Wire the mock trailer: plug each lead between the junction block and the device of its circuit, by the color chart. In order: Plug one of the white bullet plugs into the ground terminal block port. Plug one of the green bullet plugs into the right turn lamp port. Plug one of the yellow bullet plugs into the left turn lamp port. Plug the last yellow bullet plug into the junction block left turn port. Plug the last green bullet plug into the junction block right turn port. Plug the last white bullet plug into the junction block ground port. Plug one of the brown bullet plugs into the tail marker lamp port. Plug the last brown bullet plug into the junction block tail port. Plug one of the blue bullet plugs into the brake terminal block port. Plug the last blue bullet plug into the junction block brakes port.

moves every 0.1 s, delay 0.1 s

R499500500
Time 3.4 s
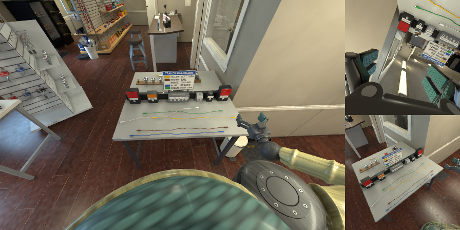C549 R617635365504507600401513503112e676571224

B504500499
B516500496
B530500491
B542499487
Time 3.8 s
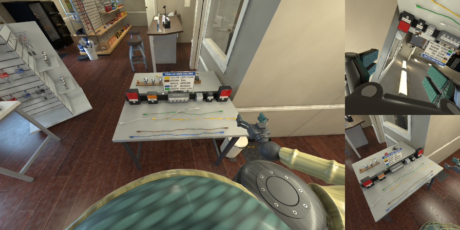C548 R617635366504507600401513503112e675572225

B551499485
R499499500 B556499485
B556499484
B552499485
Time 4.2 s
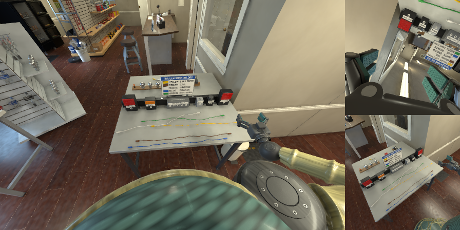C549 R617635365504507600401513503112e677571222

B543499488
B531500492
B517500497
hold
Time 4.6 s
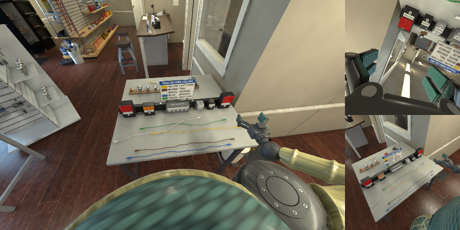C549 R617635365504507600401513503112e676571222

hold
hold
hold
hold
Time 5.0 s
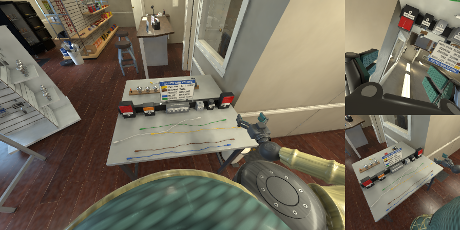C549 R617635366504507600401513503112e675571224

R499500500
R499501500
R497505502499499500500
R495509505498498500500e502504507
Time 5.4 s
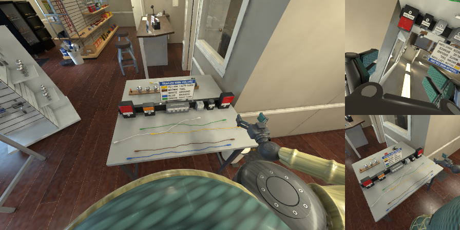C549 R617636366504507600401513503112e676572225

R493512507497497500500e502507509
R491515508496496499500e503507512
R488518509496495499500e504508516
R486521511496494499500e504512517
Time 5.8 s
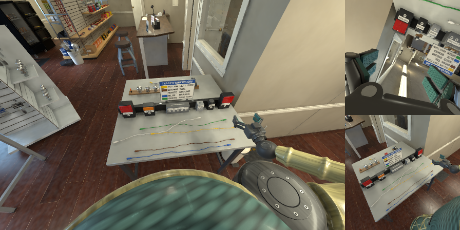C549 R613642369499512599401514497112e677574229

R484524513495493499500e504512522
R482526514494493499500e504512524
R480527515493492499500e503513527
R478529515493491498500e503512529
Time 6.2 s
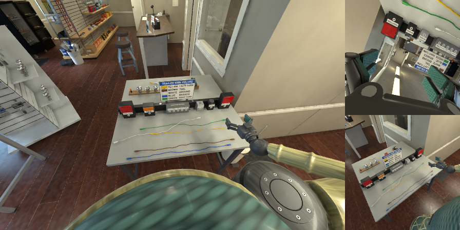C549 R606653375489520597402515486112e678580238

R475530515493490498500e502512533
R473531515493489498500e502509536
R472532515492488497500e500510537
R471531516492487496500e499510538
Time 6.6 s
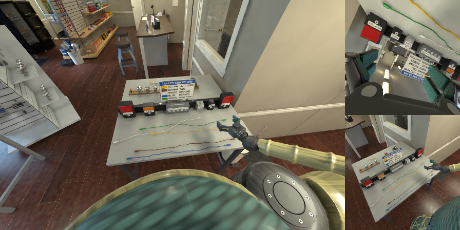C549 R595667382475530592406515469112e679586253

R470530515493486496500e497509541
R470529514493486496500e495506544
R471528514493486495500e494504544
R471527514494486495500e493503544
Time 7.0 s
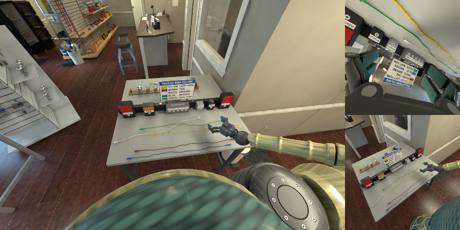C549 R582681389459541581416516449112e678590271

R472525514494485495500e491499546
R474523513494485494500e489497546
R477521513495485493500e488495544
R479518513495485493500e486493544
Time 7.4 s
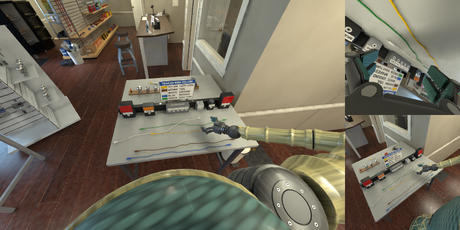C549 R570692395446551567431518430112e674591290

R481515513496485493500
R484513514496486493500
R487511515496486493500
R489509515497487493500
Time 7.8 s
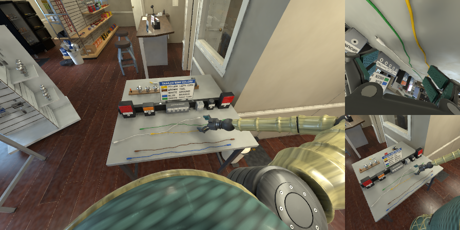C549 R562698402438561550451519415112e668587309

R492506516498488493500e483485535
R495503515498488493500e482481535
R497500516498488493500e482481531
R499498518499489492500e480478529
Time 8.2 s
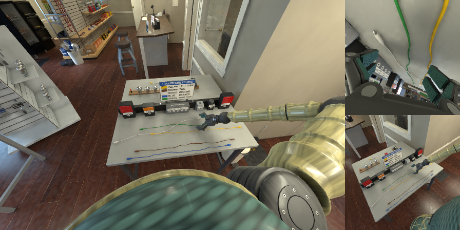C549 R559701408436568536469520407112e660581324

R500495517499490493500e481478527
R501493516499491494500
R501492514499492494500
R502492514499493494500e483481519
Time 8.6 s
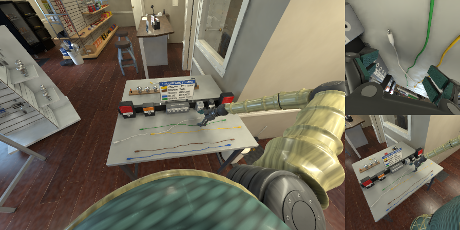C549 R560699416439575525486521403112e653573335

R503491514500494495500e484481517
R503490513500495495500
R503490511500496496500
R503492508500496496500
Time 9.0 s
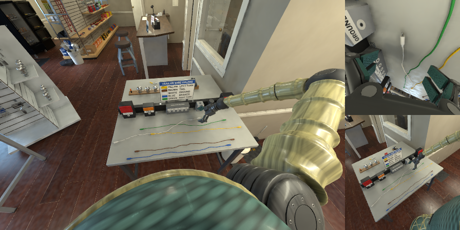C549 R561695422442579519497521402112e646565342

R502493507500497497500
R502494506500498498500e492490506
R501496504500498498500e494494505
R500497502e497496502
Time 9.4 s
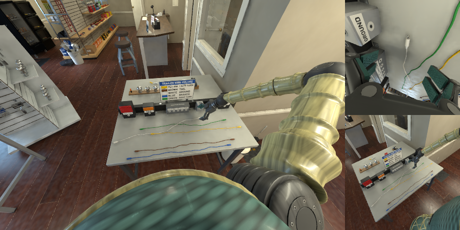C549 R562692425445582517502521402112e643560344

hold
hold
R499499499
hold
hold
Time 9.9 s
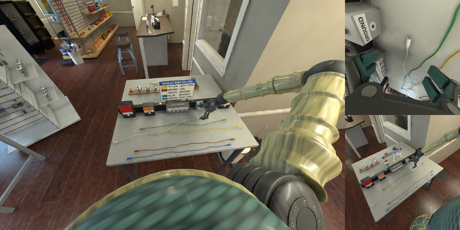C549 R562691425445582516502521402112e642559345

hold
R499499499
R498499499
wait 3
R500500500499499496460
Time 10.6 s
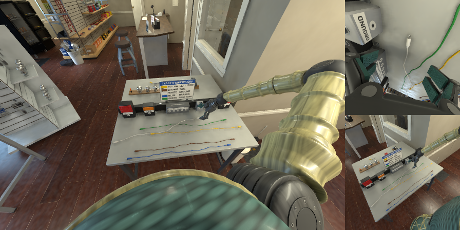C549 R562691425445582516502521402112e642559345

R500500500498498491460
R499499502497497485460e461464526
R499499502496496480461e449461531
R499498501495495478500e439462533
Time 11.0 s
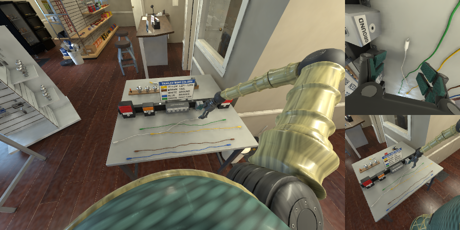C549 R561692425455589512508517402074e631550351

R499498500495495477500e434467532
R499498501496495477500
R498498502496495480500e435480524
R498500503497497486500
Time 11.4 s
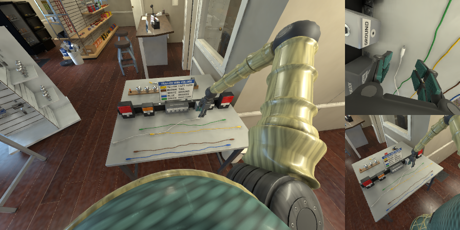C549 R561693425485599503519506402060e600534364

R500501504499499492500e470499511
R502501505499499496500
hold
R504502501500500500500
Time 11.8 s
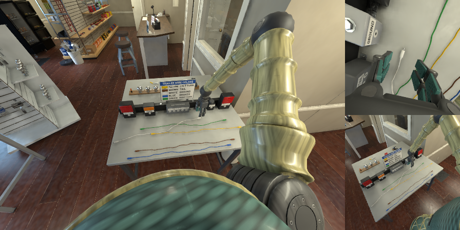C549 R563692428500600500523500403060e589531371

R500499499
hold
hold
hold
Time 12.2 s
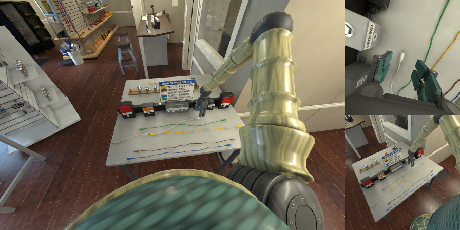C549 R562693428500600500523500403060e586531370

R498499499
hold
hold
hold
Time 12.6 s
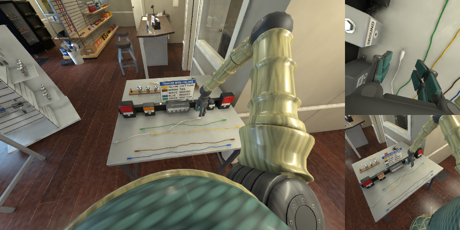C549 R563692428500600500523500403060e588531371

hold
hold
R494509498500501500468
R491522499
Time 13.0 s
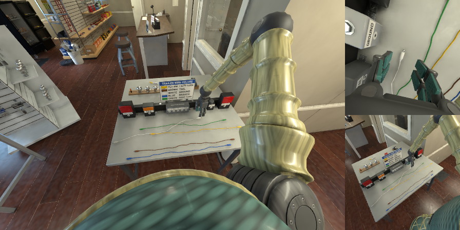C549 R563693428500600500523500403060e588531371

R489532500500501500500
R488534501500502500500e484525513
R492527499e489522510
R497517498e494513505
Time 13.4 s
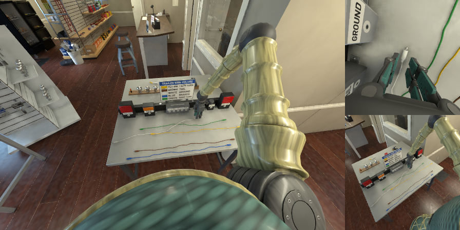C549 R559705427500600499520499402028e581540376

R499507498501500500500e498506502
hold
R499499501
hold
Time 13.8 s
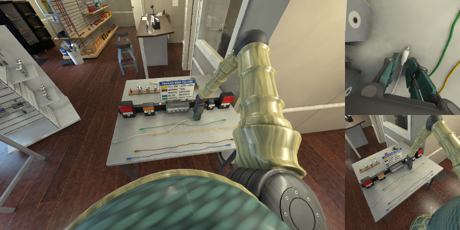C549 R558710428500600500520500402028e579544378

hold
hold
R500500499
R501500500
hold
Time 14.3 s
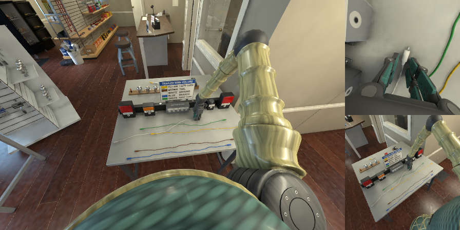C549 R558710428500600500520500402028e580544378

hold
hold
R500500500500500500472
hold
hold
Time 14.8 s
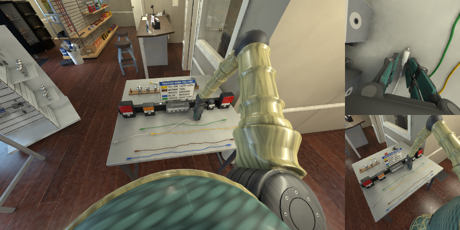C549 R558710428500600500520500402028e580544378

hold
hold
hold
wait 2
R499492499500498500500
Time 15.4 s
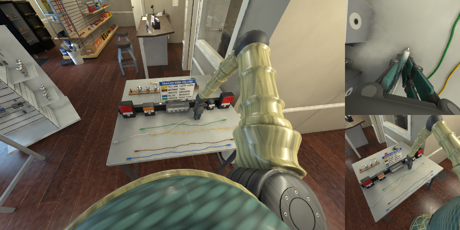C549 R558710428500600500520500402011e580544378

R500484499500495500500
R500483499500488500500
R500487499500482499500
R501488500500478499500e516496494
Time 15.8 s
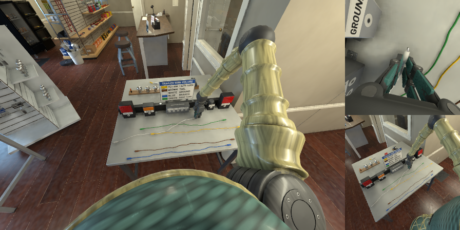C549 R559704428500600500533500406011e582541376

R501488500500476500500
R504488500500476500500
R505488500500476500500
R506490500499476500500
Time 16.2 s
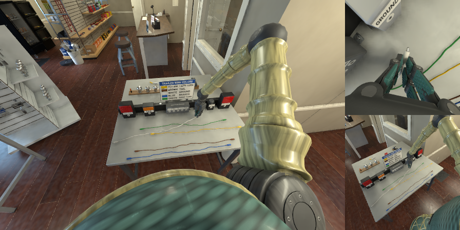C549 R560699428500600500564500424011e590539373

R507491501500477500500e524504492
R509493502500477500500e524505492
R511495501500476500500e522506492
R511496502500476500500e521507492
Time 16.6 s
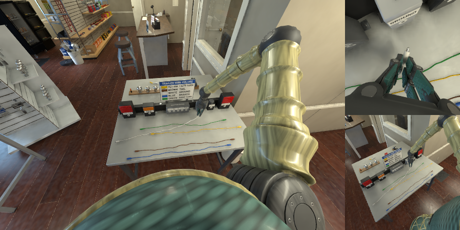C549 R564696429500600500588500452011e600540369

R511497501500476499500e520508493
R511498502500476499500
R511500502500477500500
R511501501500479500500
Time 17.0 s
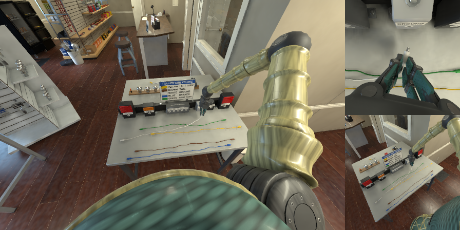C549 R569695430500600500599500487011e609543366

R510500501500481500500
R510500502500487500500
R509500501500494500500
R506500500500498500500
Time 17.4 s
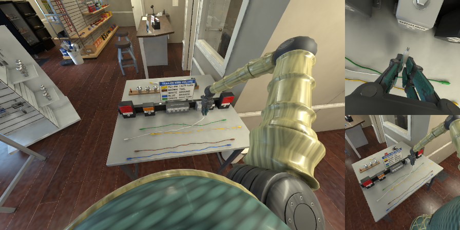C549 R574696431500600500599500511011e615546364

hold
hold
hold
hold
